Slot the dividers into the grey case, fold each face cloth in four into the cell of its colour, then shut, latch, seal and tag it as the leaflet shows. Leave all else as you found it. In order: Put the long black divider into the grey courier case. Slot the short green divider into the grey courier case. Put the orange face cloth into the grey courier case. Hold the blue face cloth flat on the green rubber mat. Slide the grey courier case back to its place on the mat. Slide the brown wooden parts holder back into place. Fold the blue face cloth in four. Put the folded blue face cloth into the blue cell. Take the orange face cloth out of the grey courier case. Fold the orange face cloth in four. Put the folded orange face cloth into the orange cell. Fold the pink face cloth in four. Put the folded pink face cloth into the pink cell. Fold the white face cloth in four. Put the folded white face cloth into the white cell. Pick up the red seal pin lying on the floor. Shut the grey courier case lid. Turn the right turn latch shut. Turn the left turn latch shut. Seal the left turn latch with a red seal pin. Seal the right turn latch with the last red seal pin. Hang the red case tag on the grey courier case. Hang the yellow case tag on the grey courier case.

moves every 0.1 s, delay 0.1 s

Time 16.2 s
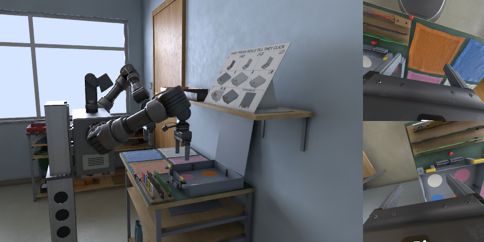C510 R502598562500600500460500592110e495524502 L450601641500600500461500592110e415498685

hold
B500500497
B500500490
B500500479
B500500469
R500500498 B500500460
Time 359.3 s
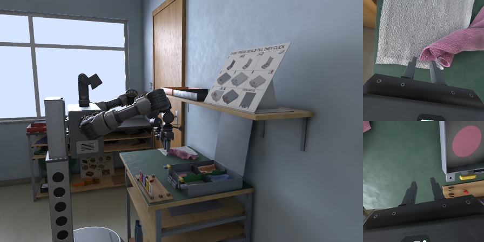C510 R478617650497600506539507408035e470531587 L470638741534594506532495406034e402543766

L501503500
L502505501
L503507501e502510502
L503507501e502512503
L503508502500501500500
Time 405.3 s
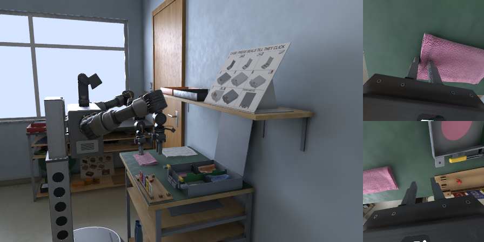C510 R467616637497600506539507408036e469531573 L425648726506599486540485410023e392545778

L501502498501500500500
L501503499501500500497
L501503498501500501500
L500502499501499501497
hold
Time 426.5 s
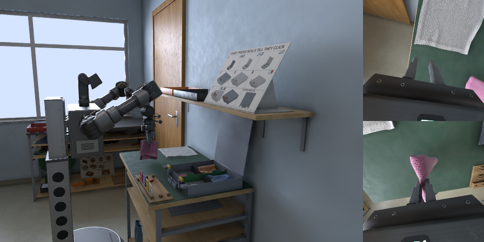C510 R445613682503600496545495411010e457522628 L446619756524597505536497407029e380527779

R515491487498489498500
R519488484497486498500
R522487481497484497500
R523486481497483497500
R523486481496483497500
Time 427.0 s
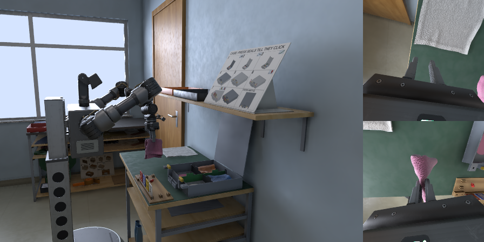C510 R454608675508599493563490423010e457518623 L446619756524597505536497407029e380527779

R523487481496483497500
R523488481497483497500e495487484
R524490482497484496500
R525493483497485494500
R525497484497485492500
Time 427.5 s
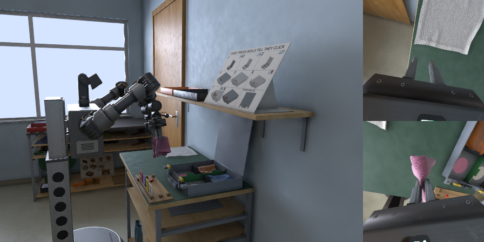C510 R468602665517598491583480448010e455511614 L446619756524597505536497407029e380528779

R525499485497485490500
R525499485497485490500
R525499485497485490500
R526500485498485490500
R526500485498486490500
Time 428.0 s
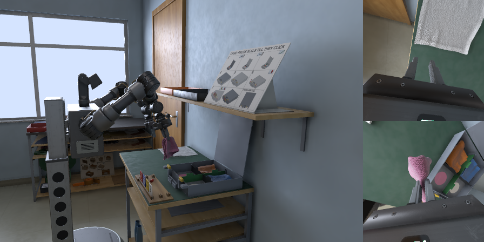C510 R481602657536593493589463472010e456510607 L446619756524597505536497407029e380528779

R525499486498486491500
R525499486497486491500
R525499486497485490500e503500481
R525499485497485490500e503501479
R525499485498486490500e505504476
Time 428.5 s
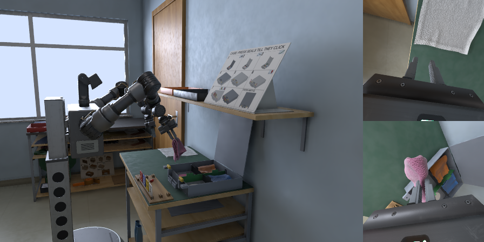C510 R493602650550586500586450495010e458510599 L446619756524597505536497407029e380528779

R527499485499487491500e510513470
R530501484500488492500e514521463
R533502482500489492500e516529458
R535503481501490492500e514532455
R535503481502491492500
